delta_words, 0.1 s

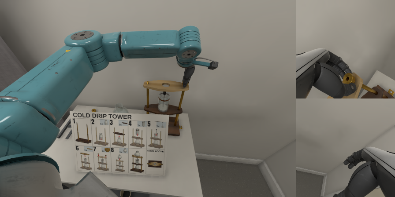R 707 256 107, 0 100 0, 55 0 84, 86, tips 15 -4 124, 24 97 126, 6 97 125. L 166 312 454, 0 100 0, -38 0 -93, 21, tips 16 -29 124, 23 -66 125, 6 -65 124. Base. Head 33 42. Camera 653, 0 67 74, 100 0 0

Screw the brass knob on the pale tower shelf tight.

R right 0 open 1t500499500i500501500m500500500 L left 1 cw 27 close 15t499488497i499507498m500506498 E499500
